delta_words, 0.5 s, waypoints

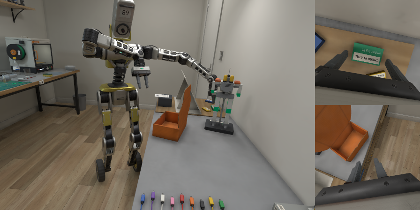R -71 255 1080, 24 85 -47, -89 0 -45, 37. L 495 437 1379, 26 97 -3, -10 0 -100, 110. Base. Camera 488, 2 33 95, 100 -6 0

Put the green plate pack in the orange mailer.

R right 0 L right 4 down 25 near 1 tipaway 0 B500500500
